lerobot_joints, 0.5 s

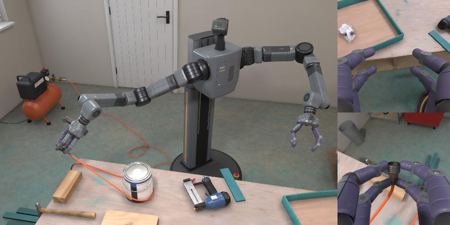R joints -46 43 95 76 -151 71 -51, 45 -1057 1010, -8 -71 -70, -94 28 -18, 21, tips 23 -19 175, 22 21 174, -22 11 175, -22 -14 175. L joints 105 48 -120 93 -56 26 -122, 731 31 996, 43 -60 -67, -81 -59 0, 78, tips 22 48 176, 22 -49 176, -22 -49 176, -22 49 176. Torso joints 622. Camera 1421 -1270 2047, -71 45 -54, 55 84 -1
{"right_j1.pos": -46.0, "right_j2.pos": 42.8, "right_j3.pos": 94.6, "right_j4.pos": 76.1, "right_j5.pos": -151.2, "right_j6.pos": 71.0, "right_j7.pos": -51.4, "right_grip.pos": 14, "right_thumb_x.pos": 22.5, "right_thumb_y.pos": -19.1, "right_thumb_z.pos": 174.8, "right_index_x.pos": 22.1, "right_index_y.pos": 21.4, "right_index_z.pos": 174.5, "right_middle_x.pos": -22.1, "right_middle_y.pos": 11.3, "right_middle_z.pos": 174.5, "right_ring_x.pos": -22.1, "right_ring_y.pos": -13.7, "right_ring_z.pos": 175.4, "left_j1.pos": 104.9, "left_j2.pos": 48.2, "left_j3.pos": -120.3, "left_j4.pos": 92.5, "left_j5.pos": -55.7, "left_j6.pos": 25.9, "left_j7.pos": -122.0, "left_grip.pos": 52, "left_thumb_x.pos": 22.1, "left_thumb_y.pos": 48.4, "left_thumb_z.pos": 176.1, "left_index_x.pos": 22.1, "left_index_y.pos": -49.2, "left_index_z.pos": 176.2, "left_middle_x.pos": -22.1, "left_middle_y.pos": -49.1, "left_middle_z.pos": 176.2, "left_ring_x.pos": -22.1, "left_ring_y.pos": 49.3, "left_ring_z.pos": 176.3, "t1.pos": 621.7}

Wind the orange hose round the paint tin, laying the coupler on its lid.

{"right_j1.pos": -46.9, "right_j2.pos": 43.3, "right_j3.pos": 96.3, "right_j4.pos": 72.9, "right_j5.pos": -153.0, "right_j6.pos": 69.3, "right_j7.pos": -50.8, "right_grip.pos": 4, "right_thumb_x.pos": 22.5, "right_thumb_y.pos": 16.6, "right_thumb_z.pos": 154.9, "right_index_x.pos": 22.1, "right_index_y.pos": -28.5, "right_index_z.pos": 143.7, "right_middle_x.pos": -22.1, "right_middle_y.pos": -36.6, "right_middle_z.pos": 140.6, "right_ring_x.pos": -22.1, "right_ring_y.pos": 37.1, "right_ring_z.pos": 139.6, "left_j1.pos": 104.9, "left_j2.pos": 48.2, "left_j3.pos": -120.3, "left_j4.pos": 92.6, "left_j5.pos": -55.7, "left_j6.pos": 25.8, "left_j7.pos": -121.9, "left_grip.pos": 52, "left_thumb_x.pos": 22.1, "left_thumb_y.pos": 48.2, "left_thumb_z.pos": 176.0, "left_index_x.pos": 22.1, "left_index_y.pos": -49.6, "left_index_z.pos": 176.2, "left_middle_x.pos": -22.1, "left_middle_y.pos": -49.3, "left_middle_z.pos": 176.1, "left_ring_x.pos": -22.1, "left_ring_y.pos": 49.5, "left_ring_z.pos": 176.3, "t1.pos": 621.8}
